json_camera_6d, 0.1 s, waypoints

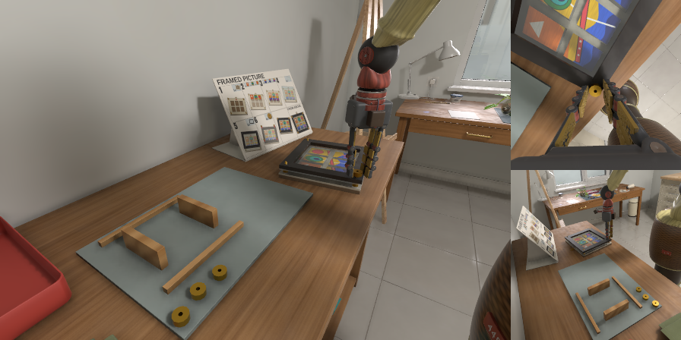R 274 -4 696, 2 90 44, 99 -7 9, 31. Base. Camera 1218, -1 -90 -44
{"arm": {"position": [0.274, -0.004, 0.696], "rotation": [-0.110, -0.435, 0.894, 0.994, -0.067, 0.090], "gripper": 0.031}, "base": [0.000, 0.000, 0.000]}

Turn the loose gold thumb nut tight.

{"arm": {"position": [0.273, -0.003, 0.696], "rotation": [-0.106, -0.436, 0.894, 0.994, -0.065, 0.086], "gripper": 0.021}, "base": [0.000, 0.000, 0.000]}
